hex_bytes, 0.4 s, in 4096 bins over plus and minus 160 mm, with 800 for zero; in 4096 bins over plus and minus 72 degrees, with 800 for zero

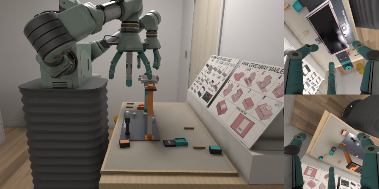R -40 120 685, 0 100 0, -2 0 100, 142, tips 0 -80 147, 70 40 147, -70 40 147. L 53 124 1090, 2 100 0, -100 2 -5, 83, tips 0 68 147, 41 -24 146, -29 -17 146. Base. Camera 455, 0 25 97, 100 -1 0

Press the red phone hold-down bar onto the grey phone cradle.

80480A7FC80080080000080080080080080080080080080035C7CA6A77F980357499680071280079683E7FF800800800800800800
